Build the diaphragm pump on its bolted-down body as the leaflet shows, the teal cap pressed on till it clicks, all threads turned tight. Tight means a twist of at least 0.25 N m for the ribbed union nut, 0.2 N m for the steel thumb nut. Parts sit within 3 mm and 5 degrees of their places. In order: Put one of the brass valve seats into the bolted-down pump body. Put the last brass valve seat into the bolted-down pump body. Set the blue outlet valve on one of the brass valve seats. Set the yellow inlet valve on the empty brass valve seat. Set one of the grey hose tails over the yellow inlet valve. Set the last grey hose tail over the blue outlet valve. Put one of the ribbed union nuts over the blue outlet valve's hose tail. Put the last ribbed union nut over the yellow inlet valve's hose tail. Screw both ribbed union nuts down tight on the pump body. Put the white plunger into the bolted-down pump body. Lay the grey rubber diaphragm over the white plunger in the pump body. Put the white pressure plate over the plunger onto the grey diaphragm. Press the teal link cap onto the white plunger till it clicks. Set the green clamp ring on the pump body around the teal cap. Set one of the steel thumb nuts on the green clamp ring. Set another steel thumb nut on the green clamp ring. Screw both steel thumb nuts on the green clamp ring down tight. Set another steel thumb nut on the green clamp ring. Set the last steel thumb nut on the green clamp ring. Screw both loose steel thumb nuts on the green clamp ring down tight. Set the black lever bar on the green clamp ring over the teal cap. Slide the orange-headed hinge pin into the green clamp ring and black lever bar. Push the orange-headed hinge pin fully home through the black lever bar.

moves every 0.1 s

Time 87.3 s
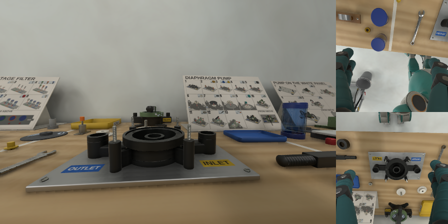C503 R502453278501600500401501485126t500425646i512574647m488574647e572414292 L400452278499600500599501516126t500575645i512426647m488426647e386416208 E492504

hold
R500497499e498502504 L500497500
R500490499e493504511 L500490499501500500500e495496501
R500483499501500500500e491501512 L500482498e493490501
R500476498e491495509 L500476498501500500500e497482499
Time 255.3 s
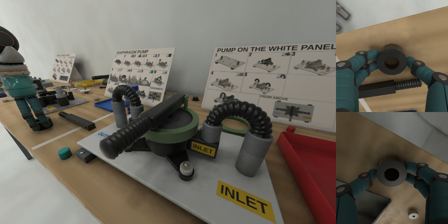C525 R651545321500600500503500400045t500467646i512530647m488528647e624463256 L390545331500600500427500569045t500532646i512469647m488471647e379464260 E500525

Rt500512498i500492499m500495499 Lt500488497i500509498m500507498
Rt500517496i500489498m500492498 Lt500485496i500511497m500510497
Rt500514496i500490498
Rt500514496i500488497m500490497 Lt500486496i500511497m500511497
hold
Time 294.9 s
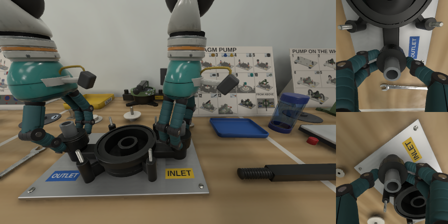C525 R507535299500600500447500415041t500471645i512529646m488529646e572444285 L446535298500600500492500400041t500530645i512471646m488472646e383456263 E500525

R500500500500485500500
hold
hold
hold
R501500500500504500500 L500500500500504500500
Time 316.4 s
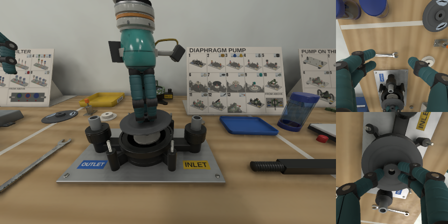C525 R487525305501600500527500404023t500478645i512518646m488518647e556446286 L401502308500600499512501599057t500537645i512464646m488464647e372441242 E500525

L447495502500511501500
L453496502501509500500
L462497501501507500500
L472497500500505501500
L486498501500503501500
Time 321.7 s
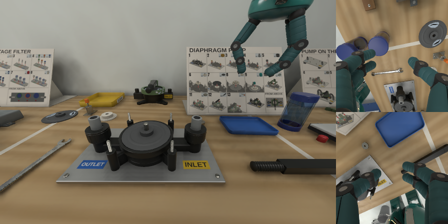C525 R550502316498600500586501449037t500472645i512526646m488526646e608441267 L380500309500600500526500597057t500537645i512464646m488464647e369442235 E500525

R556494511500482498500
R546495508500485499500e515499485
R535496506500489499500
R519497504500494499500
hold
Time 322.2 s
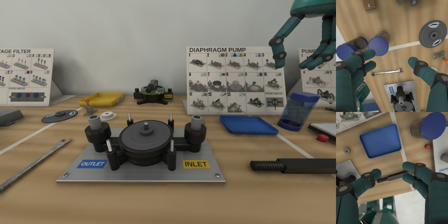C525 R575499321500600500597500474037t500472645i512526646m488526646e616442260 L380499309500600500526500597057t500537645i512464646m488464647e368442235 E500525

hold
R499501500
hold
R500500500
B500501497
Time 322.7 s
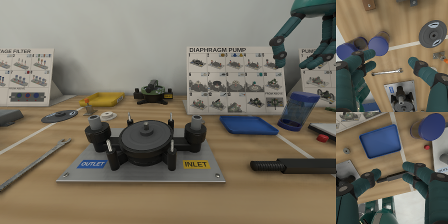C525 R575499321500600500597500475037t500472645i512526646m488526646e616442260 L380499309500600500526500597057t500537645i512464646m488464647e369442235 E500525

B499502487
B498504472
B497506458
B496509447
B496510438
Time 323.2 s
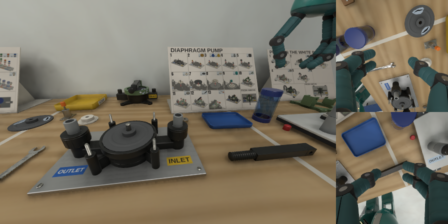C525 R575499321500600500597500475037t500472645i512526646m488526646e615442263 L380499309500600500526500597057t500537645i512464646m488464647e368442232 E500525

B496511431
B495512428
B495512429
B496511432
B496509438
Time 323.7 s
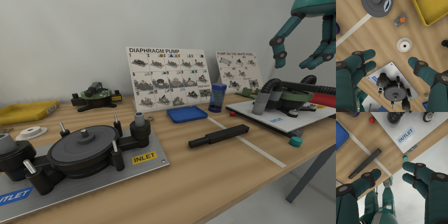C525 R575499321500600500597500475037t500472645i512526646m488526646e615442263 L380499309500600500526500597057t500537645i512464646m488464647e368442233 E500525

B496508447
B497507458
B498505470
B499502485
hold
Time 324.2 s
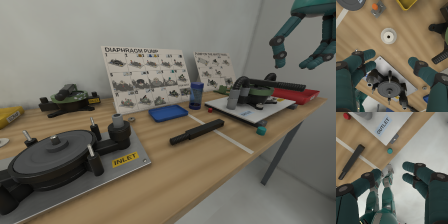C525 R575499321500600500597500475037t500472645i512526646m488526646e616442260 L380499309500600500526500597057t500537645i512464646m488464647e369442235 E500525

hold
hold
hold
R497516500 L498516497
R495534500500499500500t500501500 L496534495500499500500
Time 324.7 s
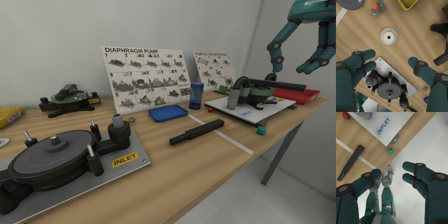C525 R574504321500600500597500475037t500472645i512526646m488526646e616443260 L379504308500600500525500597057t500537645i512464646m488464647e368443235 E500525

R494548499500498500500 L495548495
R494552499 L496552495501499499500
R496553499500499500500 L498553495
R498547499 L499547497
R499537500e498512505 L500538499
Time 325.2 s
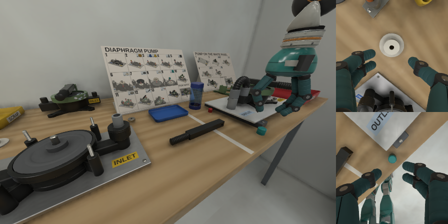C525 R572531321500600499597500477036t500473645i512526646m488526646e616454264 L378531306500600500524500597057t500537645i512464646m488464647e367449235 E500525

R500526500 L500526500
R500513500 L500514500
R500505500
hold
hold
R500511500i500501500 L500511501500499500500
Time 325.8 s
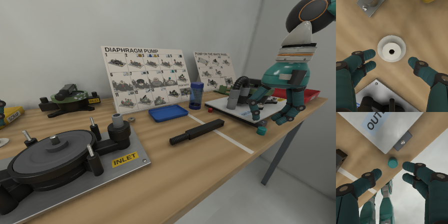C525 R572536321500600500597500477036t500473645i512526646m488526646e615456265 L378536306500600500524500597057t500537645i512464646m488464647e367452237 E500525

R500522501501500500500t500504499i500498500m500497500 L500521501t500496500i500503500m500503500e503504509
R500524501t500501500m500498500 L500523500t500498500i500502500m500502500
R501518501t500504499m500497499 L500517500500500500500t500495500i500504500m500504500
R501511500t500499500m500500501 L500511499t500501500i500501500m500501500
R500504500t500499501i500500501 Lt500501500
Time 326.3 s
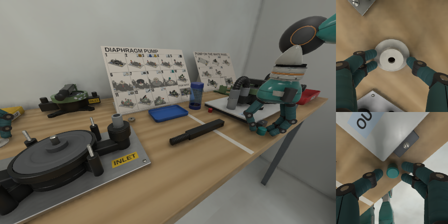C525 R572546321500600500597500477031t500476645i512524646m488524646e614461267 L378546306500600500524500597051t500534646i512466646m488466647e368454240 E500525

Rm500501501 Li500499500m500499500
Rt500503501i500497501m500496500 Lt500495500i500504500m500504500
Rt500505500i500495500m500494500 Lt500495500i500505500m500505500
Rt500506500i500494500 Lt500495500
Rt500506500i500494500m500494500 Lt500495500i500505500m500505500
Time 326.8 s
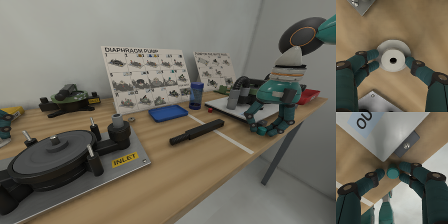C525 R572546321500600501597500477023t500479646i512520647m488520647e614461267 L378546306500600500523500597045t500531646i512470647m488470647e368454240 E500525

Rt500505500i500494500m500494500 Lt500497500i500501500m500502500
Rt500505500i500494500m500494500 Lt500493498i500505499m500505499
Rt500506500i500494500m500494500 L500501500t500493498
Rt500501500i500499500m500494500 Lt500490497i500508498m500508498
Rt500503499i500497499m500497499 Lm500509498
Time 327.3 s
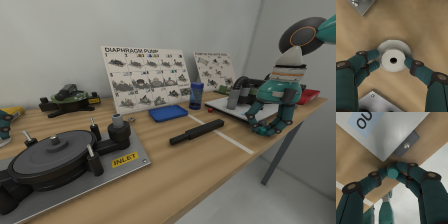C525 R572546321500600501597500477015t500483647i512516648m488514648e614461267 L378546306500600500523500597043t500530645i512470647m488470647e368454240 E500525

Rt500508496i500493497m500494497 Lt500490498i500509498
Rt500514494i500489496m500491496 Lt500489498i500510498m500510498
Rt500513495i500490496 Lt500488497
Ri500490496 Lt500487497i500511498m500511498
Ri500489496m500491496
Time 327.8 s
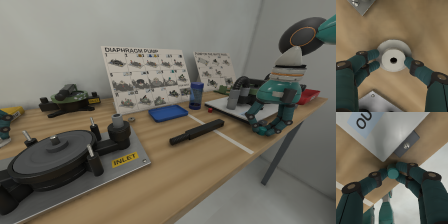C525 R572546321500600501597500477012t500485645i512515647m488513647e614461267 L378546306500600500523500597042t500530645i512470647m488470647e368454240 E500525

hold
Rt500512495
hold
Rt500513495 Lt500490498i500509498m500509498
Ri500489496 Lt500497499i500503499m500503499
Rm500490497 Lt500501500i500499500m500499500
Lt500502500i500498500m500498500
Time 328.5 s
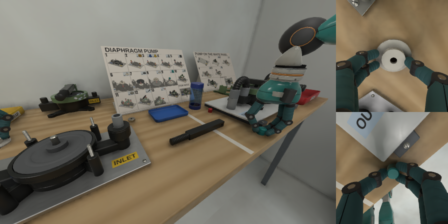C525 R572546321500600501597500477012t500485645i512515647m488513647e614461267 L378546306500600500524500597043t500530645i512470647m488470647e368454240 E500525

Lt500503500i500496500m500496500
Lt500505500i500495500m500495500
L500498500t500507500i500495500m500495500
L500489500t500507500
L500479501t500503500
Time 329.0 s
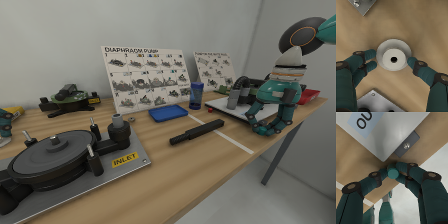C525 R572546321500600501597500477012t500485645i512515647m488513647e614461267 L378544306500600500523500597055t500537645i512465647m488465647e367454240 E500525

L500477501500501501500
L500481500
L500490500500500500500t500499500
hold
R500500500
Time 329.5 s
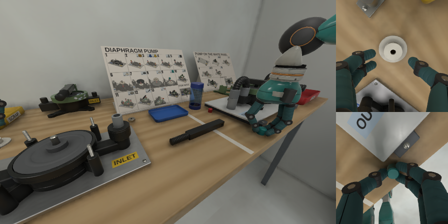C525 R572546321500600501597500477012t500485645i512515647m488513647e614461267 L378536306500600500524500597056t500537645i512464647m488464647e367451237 E500525

hold
L500502500i500501500m500501500
L501511501t500496500i500503500m500504500
L501521503t500500501i500501500m500501500
L500523502t500496500i500503500m500503500
L500519500t500501500i500500499m500499500
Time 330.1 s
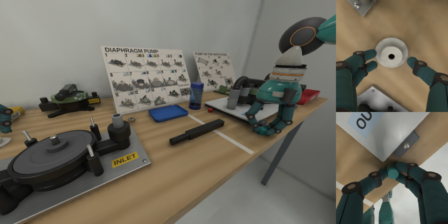C525 R572546321500600501597500477012t500485645i512515647m488513647e614461267 L378544307500600500524500597053t500536646i512466647m488466647e368454240 E500525

L500510500i500500499
L500503500t500501500i500499500
hold
Lt500496500i500504501m500505500
Lt500495500i500505500
Lt500495500i500505500m500506500
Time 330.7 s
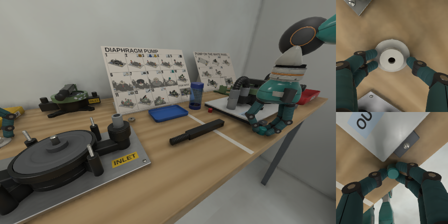C525 R572546321500600501597500477012t500485645i512515647m488513647e614461267 L378546307500600500524500597048t500533646i512468647m488468647e368455241 E500525

Lt500495500i500505500m500506500
Lt500499500i500501500m500501500
Lt500496499i500502499m500503499
Lt500493498i500505499m500506498
Lt500490498i500507499m500508498
Li500507499
Lt500490498
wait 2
Lt500491498i500506499m500507498
Lt500497499i500501499m500502499
Lt500503500i500496500m500496500
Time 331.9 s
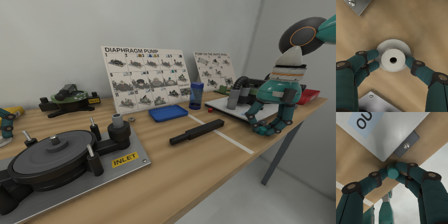C525 R572546321500600501597500477012t500485645i512515647m488513647e614461267 L378546307500600500524500597045t500532646i512469647m488470647e368455241 E500525

Lt500505500i500495500m500494500
Lt500506500i500494500m500494500
L500498500t500504500i500497500
L500489500500500499500
L499479500
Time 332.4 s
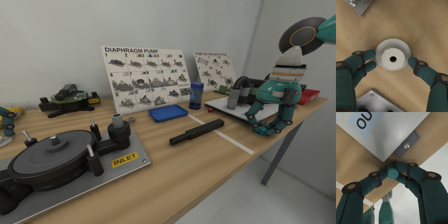C525 R572546321500600501597500477012t500485645i512515647m488513647e614461267 L378544307500600500524500597056t500537645i512464647m488464647e368454240 E500525

L499477500
L500482500
L500490500
L500497500
hold
Rm500490495
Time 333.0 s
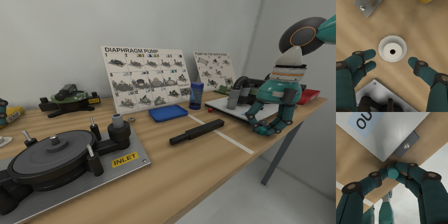C525 R572546321500600501597500477012t500485645i512515647m488513647e614461267 L378536307501600500524500597057t500537645i512464647m488464647e367452238 E500525

L500502500t500499500m500501500
L500511501t500496500i500503500m500503500
L500521502500499501500t500499500i500501500m500501500
L500523502t500496500i500503500m500503500
L501519501500500500500t500501500i500499500m500501500
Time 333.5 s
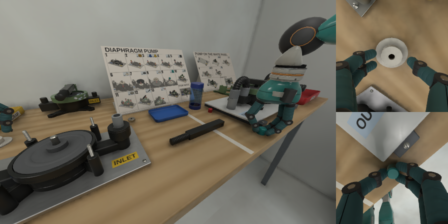C525 R572546321500600501597500477012t500485645i512515647m488513646e614461267 L378544308500600500523500597053t500535646i512466647m488465647e368455241 E500525

L500511500i500499500m500501500
Lt500501500i500499500m500499500
hold
Lt500496500i500504500m500504500
Lt500495500i500505500m500505500
Lt500495500m500505500
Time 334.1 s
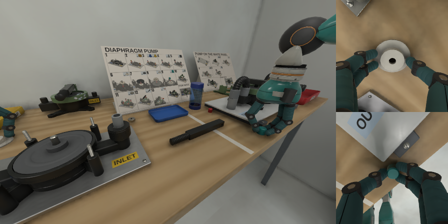C525 R572546321500600501597500477012t500485645i512515647m488513646e614461267 L378546308500600500524500597047t500532646i512468647m488469647e368456241 E500525

Lt500495500i500505500m500505500
Lt500499500i500505500m500501500
Li500501500
Lt500495499i500503499m500504499
Lt500491498i500506499m500506499
Lt500490497i500507498m500508498
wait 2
Lt500491498i500506499m500506498
Lt500497499i500501499m500502499
Lt500503500i500496500m500496500
Lt500505500i500495500m500495500
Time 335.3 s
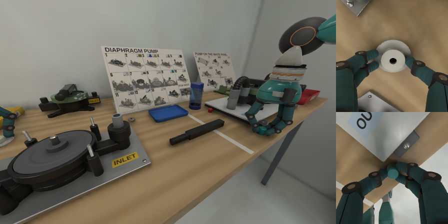C525 R572546321500600501597500477012t500485645i512515647m488513646e614461267 L378546308500600500524500597046t500532645i512469646m488469647e368456241 E500525

Lt500506500i500494500m500494500
L500498500t500504500i500497500m500497500
L500488500t500501500e501491499
L500479500e500489496
L501477500
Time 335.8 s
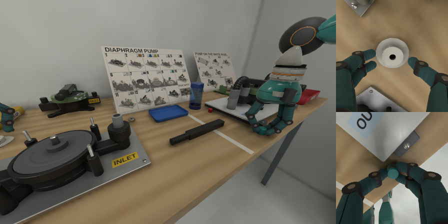C525 R572546321500600501597500477012t500485645i512515647m488513646e614461267 L378541308500600500524500597056t500537645i512464646m488464647e368453240 E500525

L500482500
Ri500488495m500491497 L500489500
hold
hold
hold
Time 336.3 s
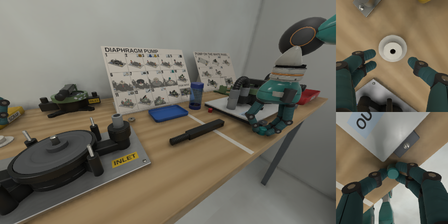C525 R572546321500600501597500477012t500485645i512514647m488513647e614461267 L378536308500600500524500597056t500537645i512464646m488464647e368451239 E500525

L500511502t500498500i500502500m500502500
L500521503500501500500t500494500i500504500m500504500
L500523502t500498500i500501500m500502500
L500518501500500500500t500501500m500499500
L500510500t500502500m500499500
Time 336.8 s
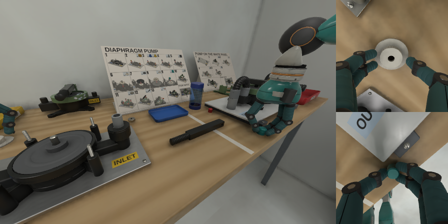C525 R572546321500600501597500477012t500485645i512514647m488513647e614461267 L378545309500600500524500597051t500534645i512466646m488467647e368455242 E500525

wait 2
Lt500496500i500504500m500504500
Lt500495500i500505500m500505500
L500500500m500505500
Lt500495500i500505500m500505500
Lt500495500i500505500m500505500
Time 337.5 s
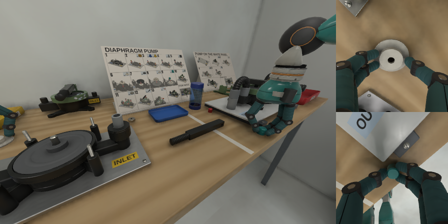C525 R572546321500600501597500477012t500485645i512514647m488513647e614461267 L378546309500600500524500597044t500531645i512470646m488470647e368455242 E500525

Lt500495500i500505500m500505500
Lt500495500i500505500m500505500
Lt500501500i500499500m500505500
Lt500499500i500501500m500501500
Lt500495499i500504499m500503499
Lt500490497i500506498m500504498
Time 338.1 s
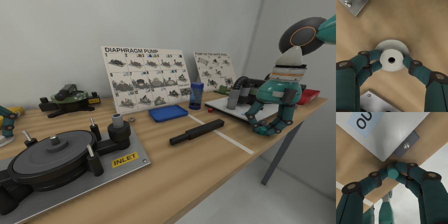C525 R572546321500600501597500477012t500485645i512514647m488513647e614461267 L378546309500600500524500597036t500527646i512474647m488475647e368455242 E500525

Lt500494498i500504499m500503499
Lt500494498i500504499
Li500505499m500505499
hold
hold
R500485500 L500484500t500494499
